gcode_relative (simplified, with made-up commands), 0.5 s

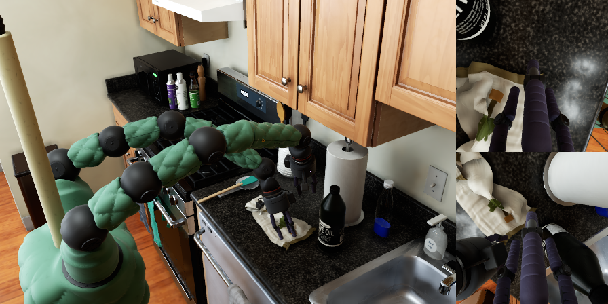R 772 -150 198, 26 13 -96, 97 -5 26, 43. L 672 -183 62, 10 -44 -89, -73 -64 23, 42. Camera -7 -1103 1027, 39 78 -49, 88 -48 -5

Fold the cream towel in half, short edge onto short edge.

T1 G91 G1 X1.1 Y-2.1 Z1.5
T2 G91 G1 X2.0 Y-2.3 Z-0.2 A0.2 B0.3 C-0.1 S42.3
